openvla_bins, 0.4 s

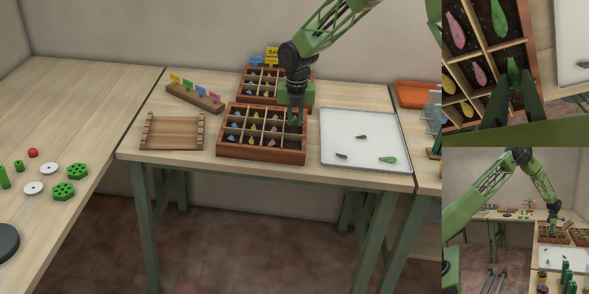R 234 -71 1361, 6 81 59, 98 6 -18, 20. Base. Camera 831, 1 -80 -60

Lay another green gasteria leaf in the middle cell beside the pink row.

128 130 129 128 128 127 46 128 128 128
